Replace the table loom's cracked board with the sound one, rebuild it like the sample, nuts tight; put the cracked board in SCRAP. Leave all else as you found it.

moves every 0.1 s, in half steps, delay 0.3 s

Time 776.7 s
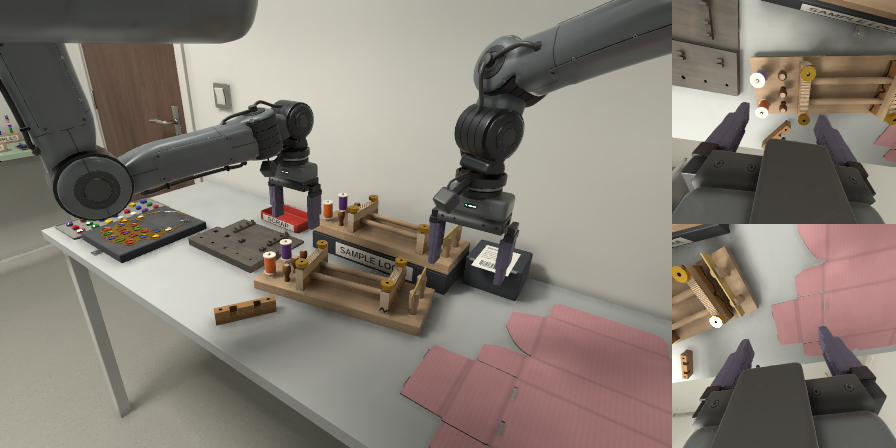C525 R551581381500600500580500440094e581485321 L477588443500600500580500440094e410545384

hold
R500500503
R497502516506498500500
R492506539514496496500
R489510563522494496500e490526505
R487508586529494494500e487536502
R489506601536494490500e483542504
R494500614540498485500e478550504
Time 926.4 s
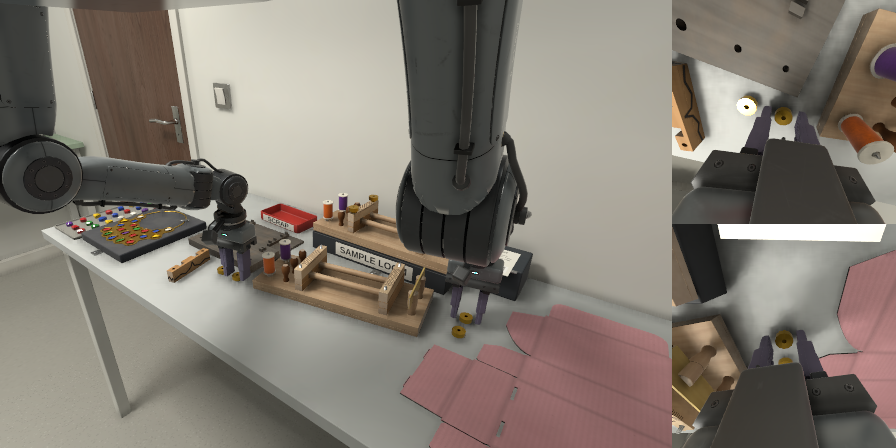C525 R565624405500600500590500457036e526533332 L442624443500600500590500457036e399537371

R500500500500500500464 L500500500500500500464
hold
hold
hold
hold
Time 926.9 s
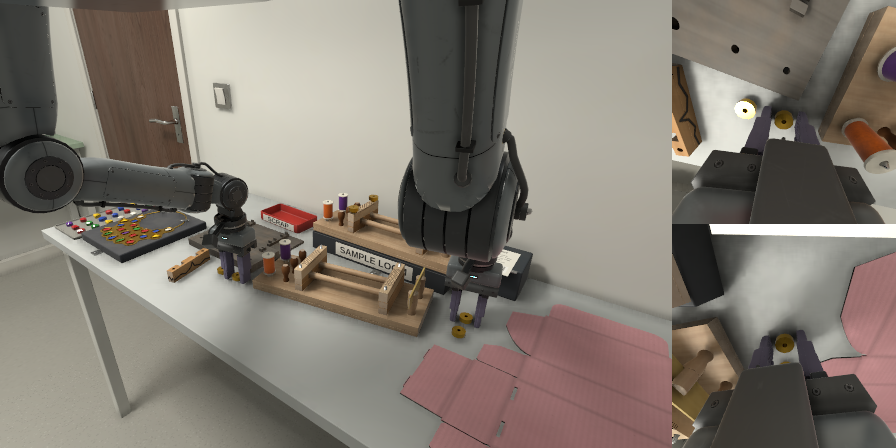C525 R565626405500600500590500457036e527533332 L442626443500600500590500457036e399537371

hold
hold
hold
R500484500 L500492500
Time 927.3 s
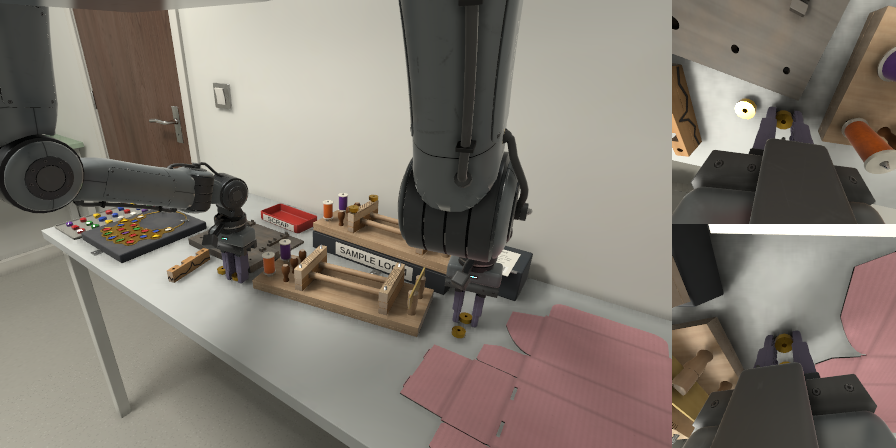C525 R565626405500600500590500457025e527533332 L442626443500600500590500457023e399537371

R500466500500492500500 L500480500500496500500
R500458500500458500500 L500466500500482500500
R501456501500424500500 L500456500500464500500
R501456501500408500500 L501454499500446500500
R500458500500404500500 L501456499500432500500
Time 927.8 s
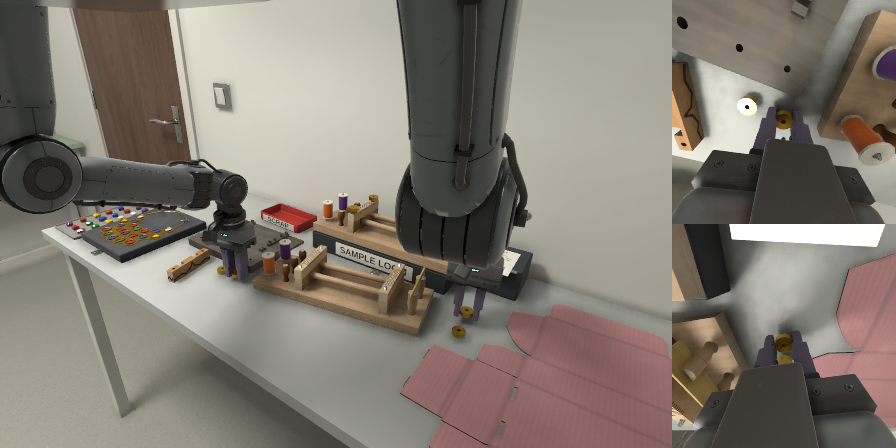C525 R565621405500600500593500464025e526533330 L442623443500600500591500460023e400537370

R500460500499404501500 L500458500500428500500
R500462500499404501500 L499458501499428501500
R500462503500404500500 L501458501499428501500
R496464502500404500500 L503460500501428501500
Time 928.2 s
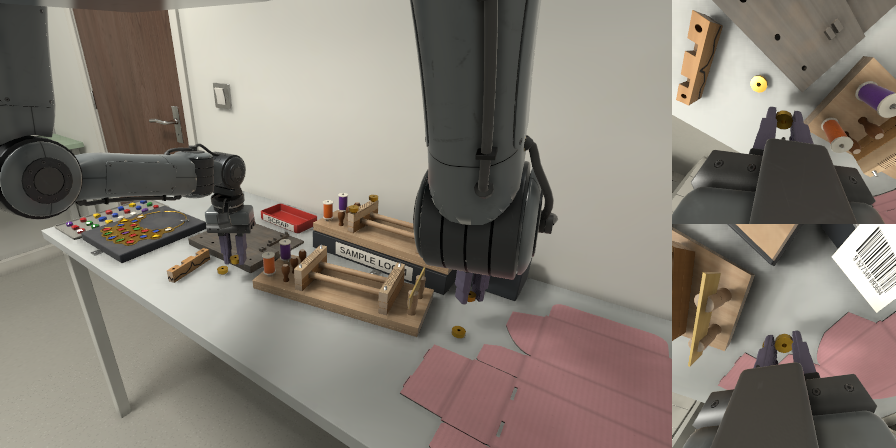C525 R565611405500600500595500533025e529534327 L442613443501600500600499503023e403537364

R486472509499404501500 L512468492501430501500
R474482517499404501500e512488522 L528478487500430500500
R464490524500404500500e515486525 L544490481500428500500
R457498529500404500500e523484529 L555498475500428500500
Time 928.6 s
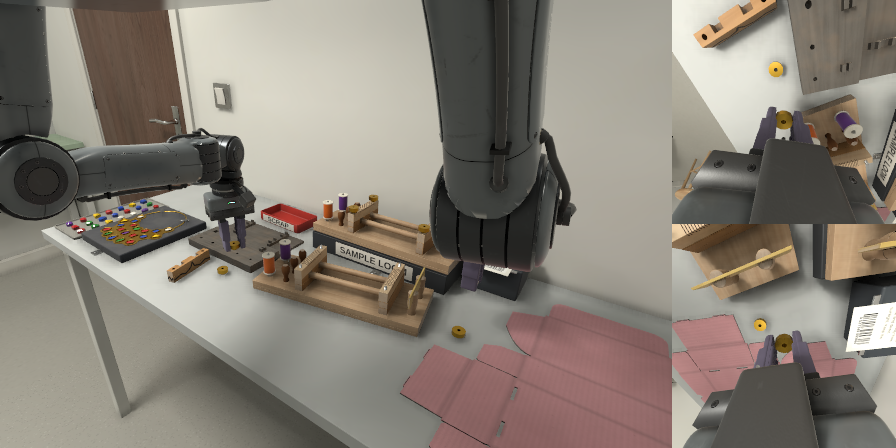C525 R564603405501600500548499588025e533533328 L442604443500600500583500555023e403536363

R456502530499404501500e526480531 L561500472500428500500
R452500532500404503500 L561500472499428499500
R452500532501404501500 L560500473499428499500
R453502531500404500500 L561502472500428500500
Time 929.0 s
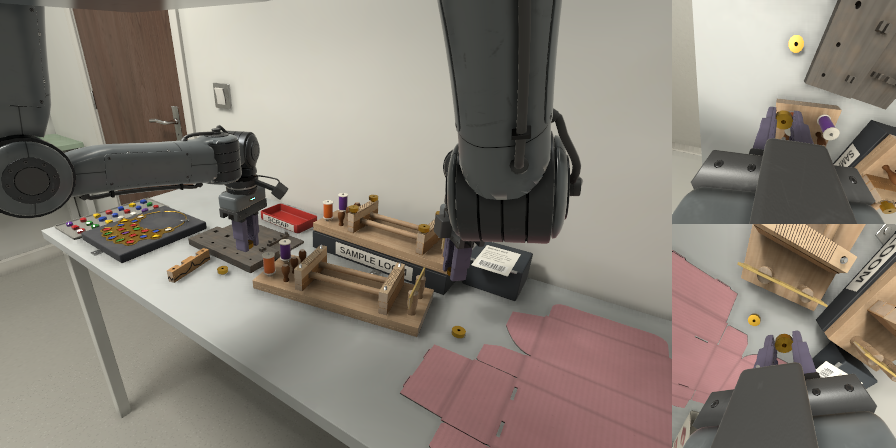C525 R556602411501600500475500597025e537530333 L452602438500600500542500591023e401537366

R456500530499404501500 L561500472500428500500
R455498532499404501500e506476541 L560500473500430500500
R455500529501406501500 L555500475500434500500
R455502526501412501500 L548500476500442500500
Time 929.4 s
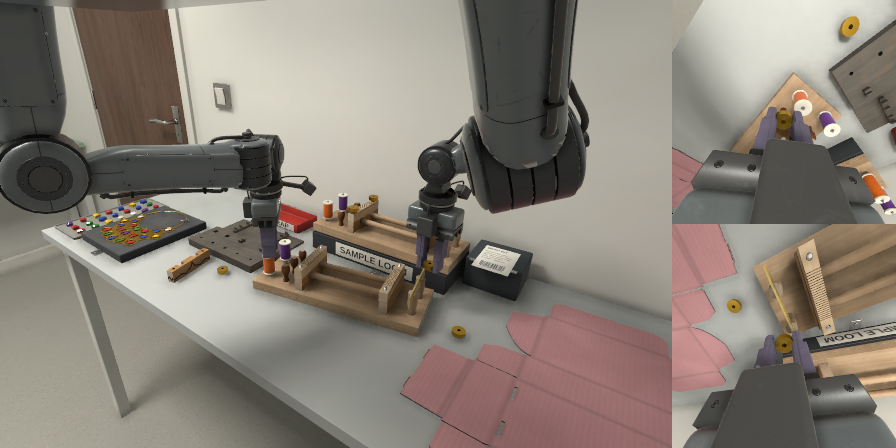C525 R546602418501600500416501555025e543524340 L466602431500600500488500599023e403538373

R467500521500432500500 L536500484499458499500
R481498515500456500500 L522500490500476500500
R490500508500480500500 L508500494500488500500
hold
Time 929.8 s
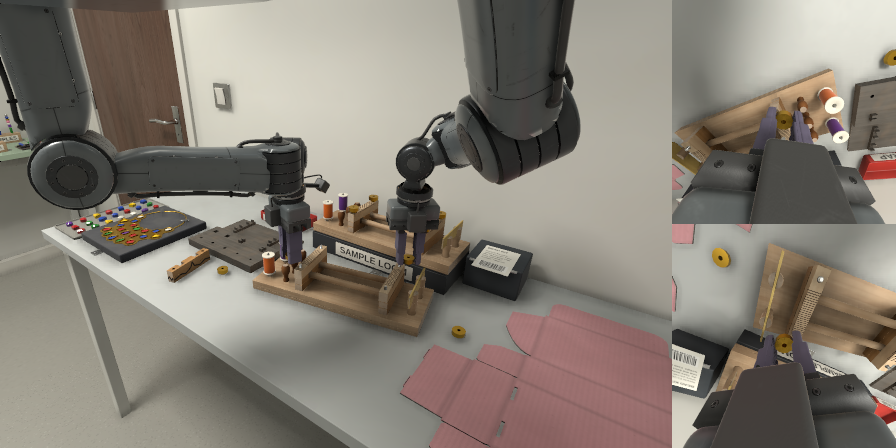C525 R536602424500600500401500489025e544519349 L477602426500600500444500583023e411539378

hold
R500498500500500500500
hold
hold
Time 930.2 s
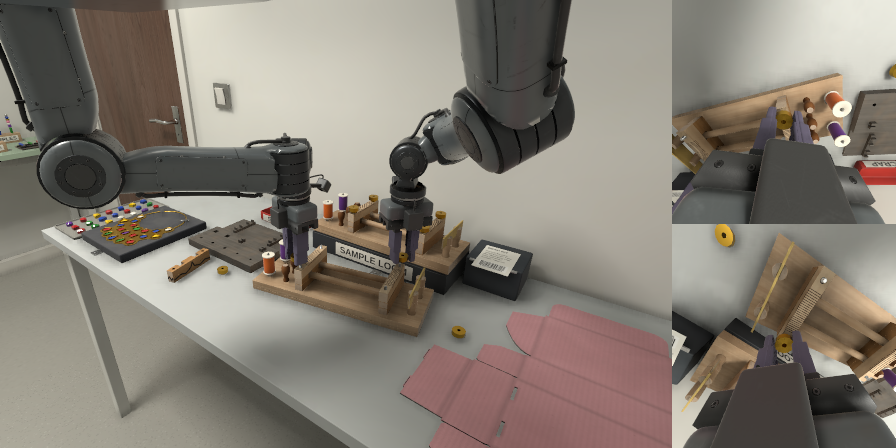C525 R535602426500600500403500476025e544517352 L479602425500600500438500578023e413539379

hold
R498506509 L507504507
R497510516 L512510511
R499512513 L510514509
R500514503 L503514503e508498485
R499512499 L500512497
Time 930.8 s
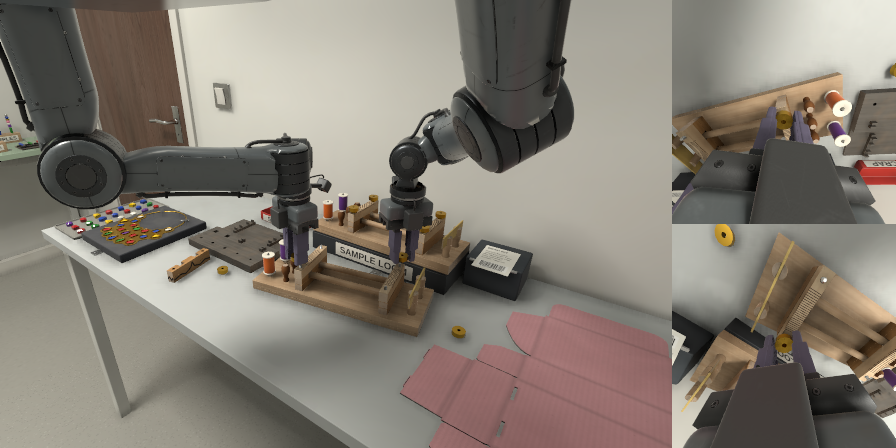C525 R534603426500600500403500476025e543516353 L480602425500600500438500578023e414539378

R497508500 L499508499
R500504500
R500502500 L501502501
hold
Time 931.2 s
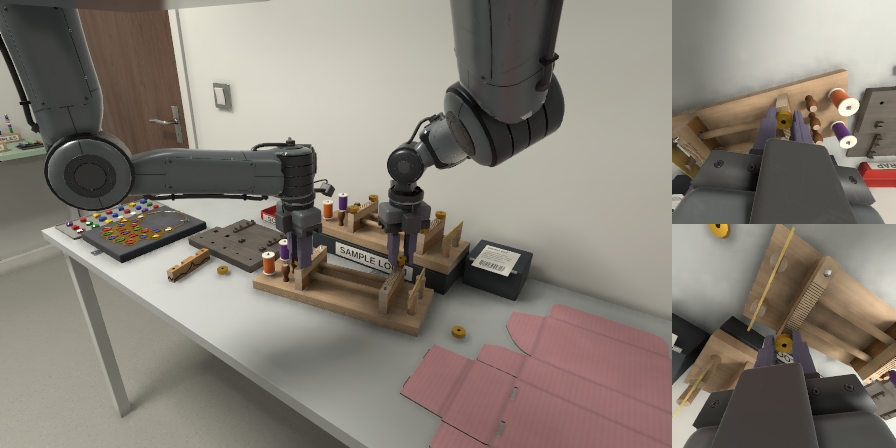C525 R534605428500600500403500476025e542515355 L481605426500600500438500578023e417538376

hold
R500502500500546500500 L501502501500546500500
R500502500500592500500e478524480 L501502501500594500500
R500502500500610500500 L501502501500610500500
R500502500500612500500 L501502501500610500500
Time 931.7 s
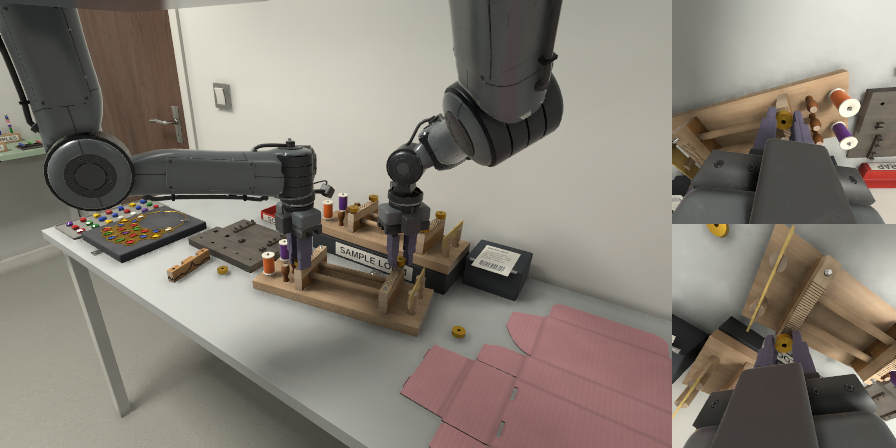C525 R534606428500600500402500480025e542515355 L481606426500600500441500581023e418538375

R500502500500610500500 L501502501500610500500
R500502500500610500500e465532471 L501502501500612500500
R500502500500612500500 L501502501501612499500
R501502499500612500500 L501502501501612499500
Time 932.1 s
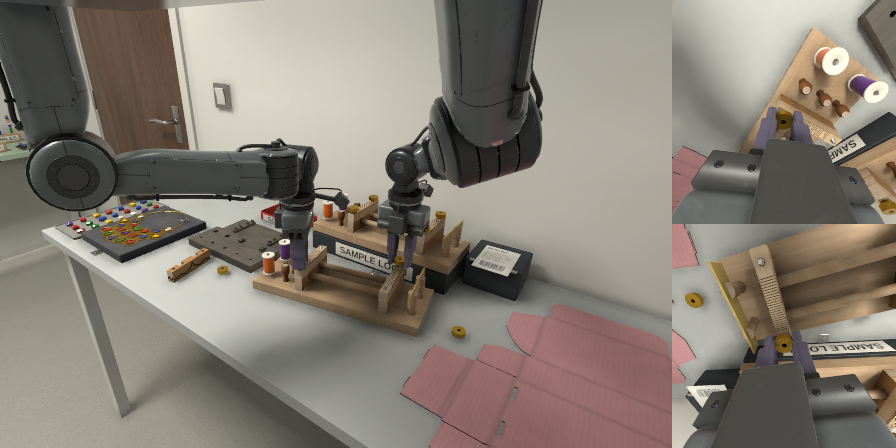C525 R534606428500600500418500558025e537521351 L481606426500600500519500598023e412538376

R501502499500612500500 L501502501500612500500
R501502499500612500500 L501502501500612500500
R501502499500612500500 L501502501501610499500
R500502500500612500500 L501502501501610499500
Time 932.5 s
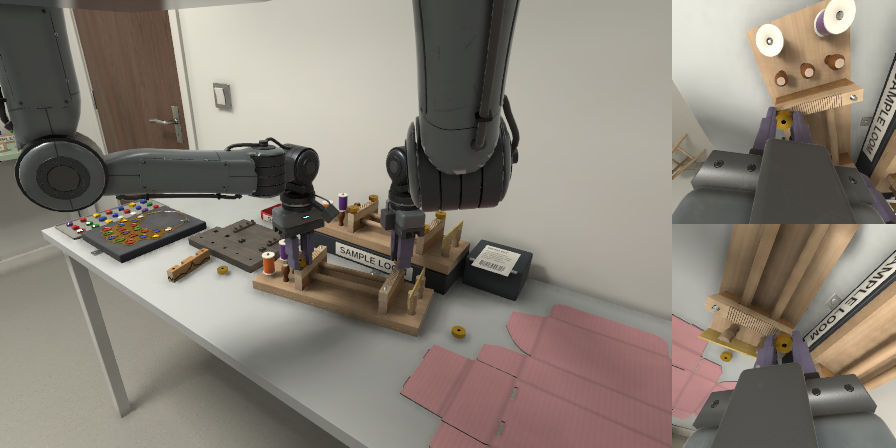C525 R534606428500600500488500599025e529527345 L481606427500600500586500551023e408538376

R500502500500612500500 L501502501500612500500
R500502500500612500500 L501502501500612500500
R500502500500610500500 L501502501501612499500
R500502500500610500500 L501502501500612500500
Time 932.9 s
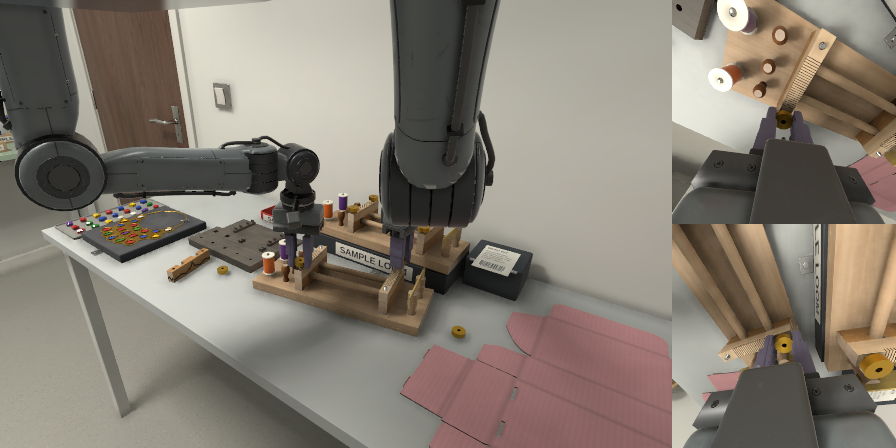C525 R534606428500600500566500575025e522530342 L481606427500600500596500471023e407538376

R500502500500612500500 L501502501500610500500
R500502500500612500500 L501502501501610499500e507498528
R500502500500612500500e493498502 L501502501500612500500
R500502500500612500500e503500497 L501502501500612500500
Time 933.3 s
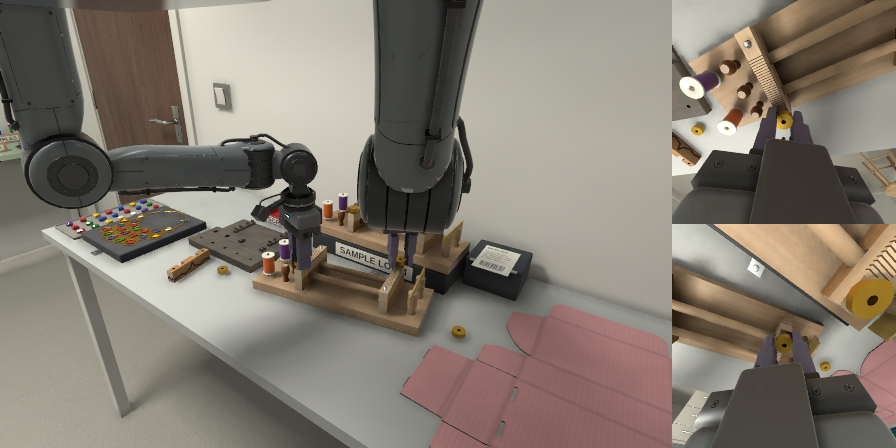C525 R534606428500600500600500502025e517531341 L481606426500600500542500409023e407539379

R500502500500610500500e501500499 L501502501501612499500
R500502500500610500500e501500499 L501502501501612499500
R500502500500610500500e503500500 L501502501500612500500
R500502500499610499500e501500501 L500502500500612500500e499496534
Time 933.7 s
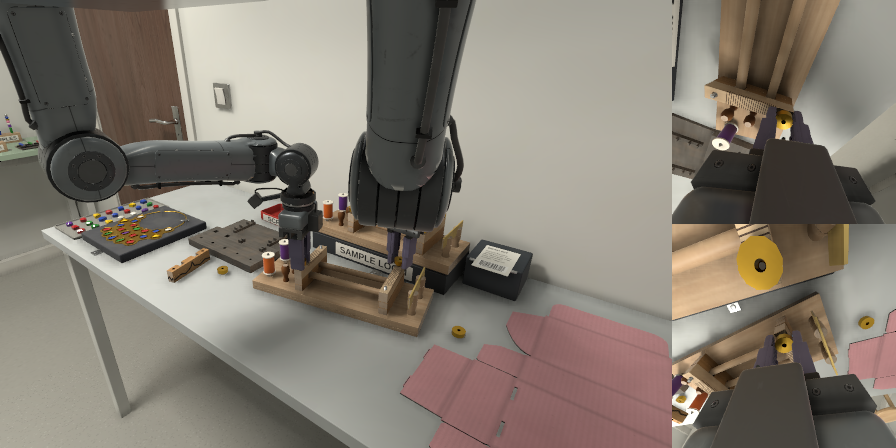C525 R534606428500600500568500426025e515530342 L481606426500600500461500408023e409538384

R500502500499610499500e501500501 L500502500501610499500e496498513
R500502500500610500500e501500501 L500502500500610500500e497500506
R500502500500610500500e499498501 L501502501500612500500e497498506
R500502500500610500500e497498503 L501502501500612500500e496498504
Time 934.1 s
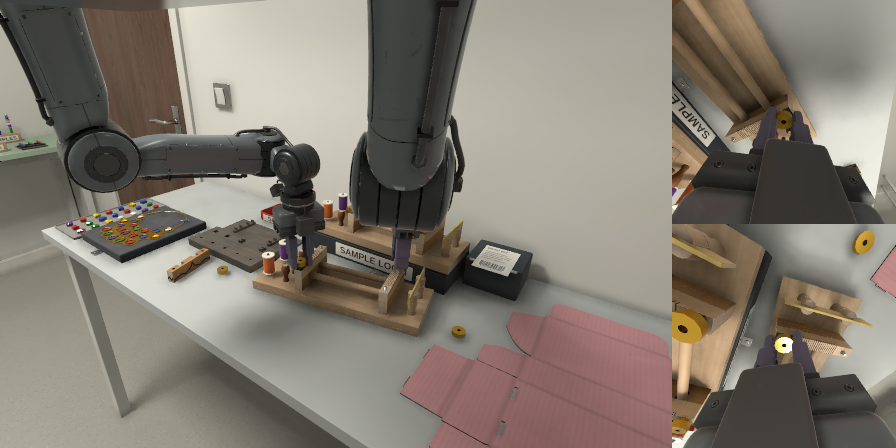C525 R534606428500600500491500400025e515530342 L481606426500600500405500468023e410537392

R500502500500610500500e499500501 L501502501500610500500e497500503
R500502500500610500500e501500501 L501502501500610500500e499500504
R500502500500610500500e501500501 L501502501500610500500e497500506
R500502500500602500510e501500501 L501502501500604500510e497500506
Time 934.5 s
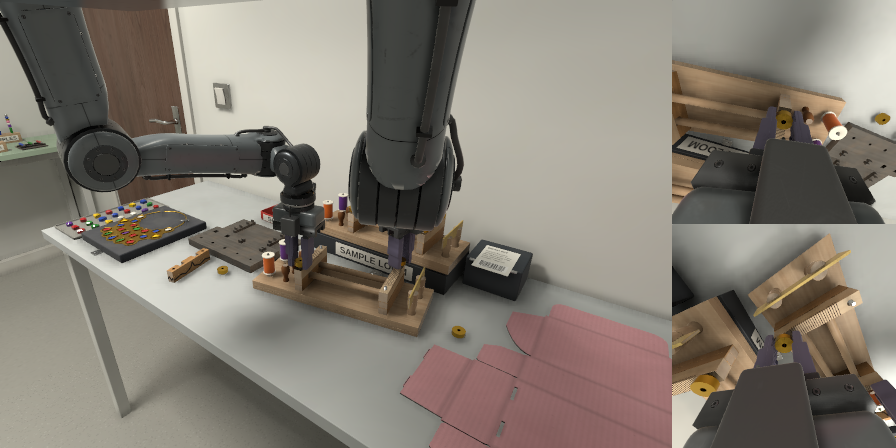C525 R534606428500600500420500441025e515530342 L481606426500600500413500549023e410537393

R500502500500564500508 L501502501500566500500
hold
L501502501500504500500
R500502500500500500500
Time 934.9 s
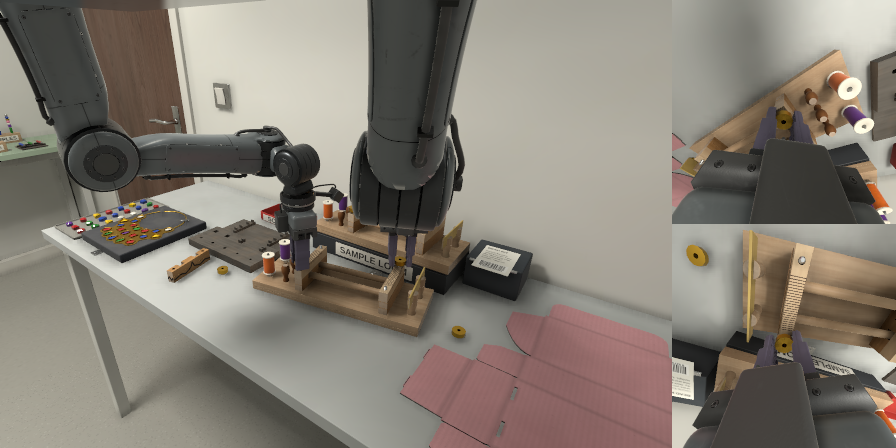C525 R534606428500600500401500513025e515530342 L481606426500600500471500596023e410537393

hold
R501498501500492500500 L500500500500492500500
R501498501500454500500 L500500500500454500500
R501500499500412500500e508502497 L500500500500412500500
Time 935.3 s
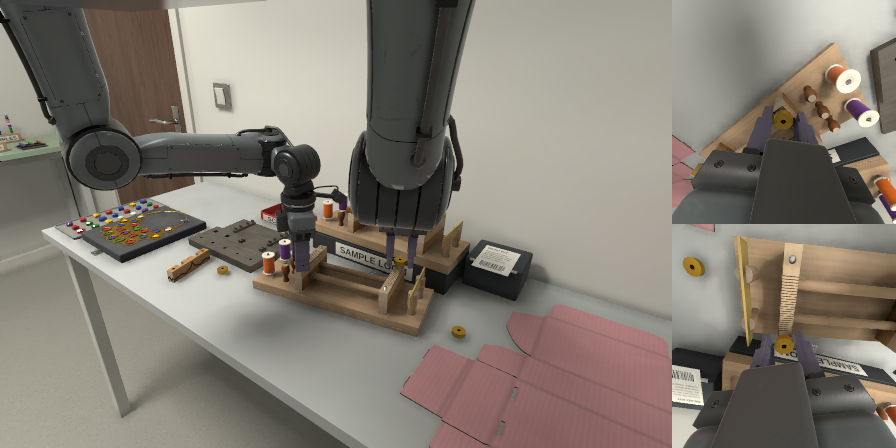C525 R534606428500600500401500517033e515530342 L481606427500600500475500597033e410537394

R500502497500394500500 L500500497500394500500
R499502499500390500500 L499500499500392500500
R501500501500390500500 L500500500501392499500
R501500501499392501500 L501500501503390500500
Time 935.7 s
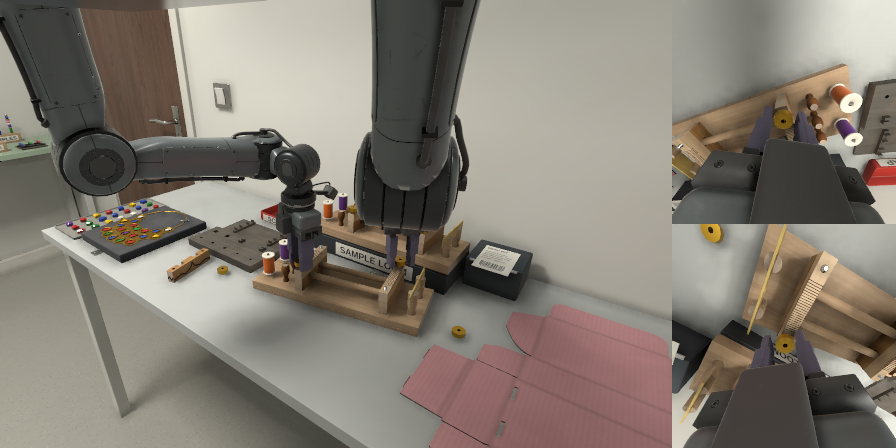C525 R534606428500600500404500472033e516530342 L481606427500600500435500576033e410538390

R500500500499392501500 L500500500500392500500
R500498500501390501500e532490510 L500500500500392500500
R501500499500392500500 L500500500500390500500
R500500500499392501500 L500500500500392500500
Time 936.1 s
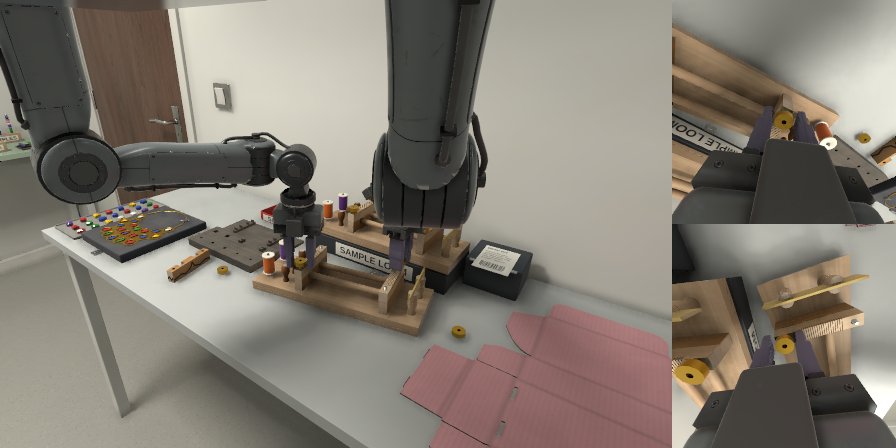C525 R534606428500600500456500410033e520530341 L481606427500600500400500503033e408538382

R497500500499392501500 L500500500500392500500
R499500501500392500500 L501500501501392501500
R503500500500392500500 L500500500501392501500
R503500500499392501500e538470529 L499500501500392500500
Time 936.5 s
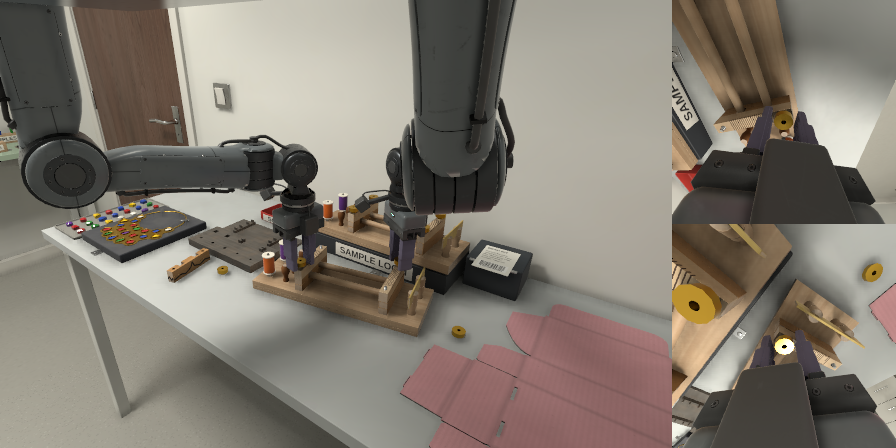C525 R534606428500600500538500407033e527527344 L481606426500600499431500428033e407538378

R500500500499392501500 L500500500500390500500
R500500500499392501500 L501500501500390500500
R499500499499392501500 L500500500500392500500
R500500500500390500500 L500500500500392500500
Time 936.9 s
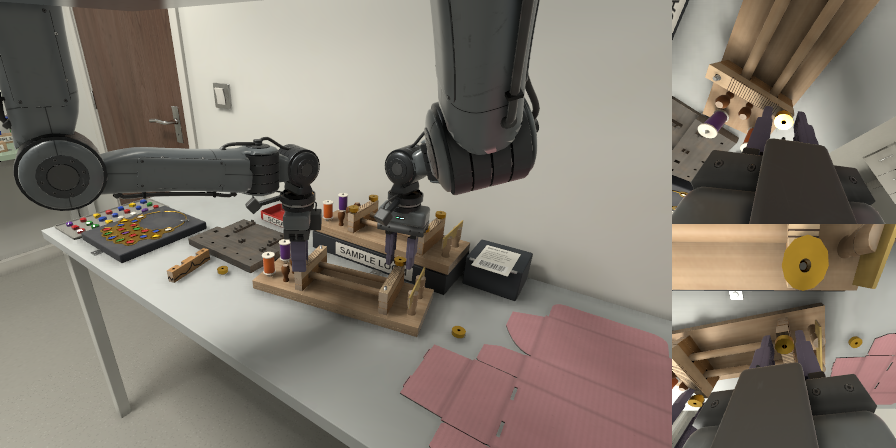C525 R534606428501600500594500466033e535522349 L481606426500600500507500400033e407538376

R500500500500390500500 L500500500500392500500
R500498500500392500500 L500500500500392500500e527502503
R499500501499392501500 L499500501500390503500
R500500500499392501500 L503500500499390501500
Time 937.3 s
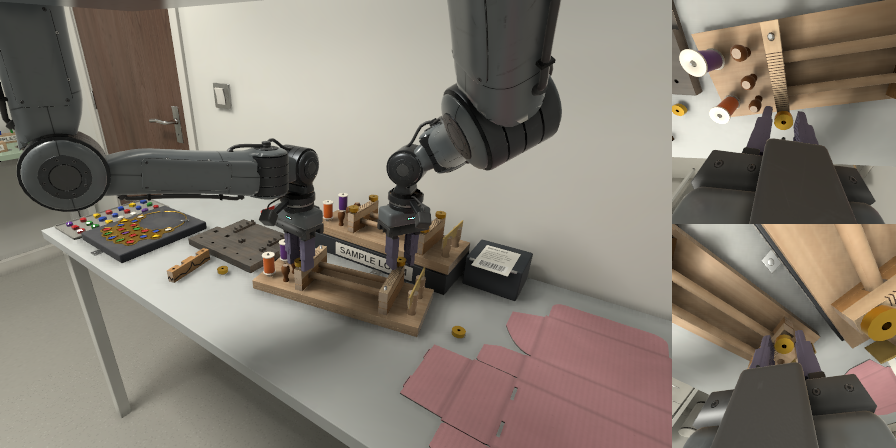C525 R534606428500600500588500548033e541516354 L481606427501600500579499439033e409538375

R499498501500392500500 L499500501500392500500
R500500500500390500500 L500500500500392500500
R500500500500390500500 L500500500500392500500
R501500501500390500500 L500500500500392500500e528494496
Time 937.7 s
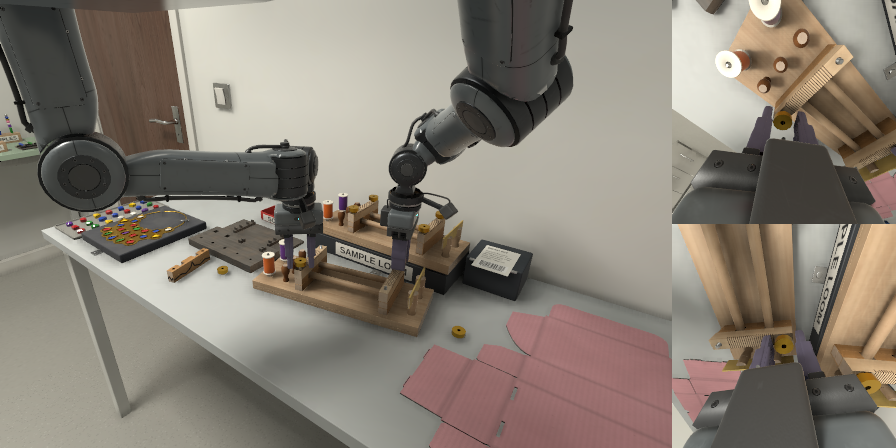C525 R534606428500600500524500597033e545511358 L481606427500600500598500518033e415538375

R500500500500390500500 L500500500500392503500e507498504
R497500500500392500500 L497500500500390503500e500498506
R499498501500392500500 L500500500500390500500e500500500
R501500499499390501500 L501502499500392500500e500502497
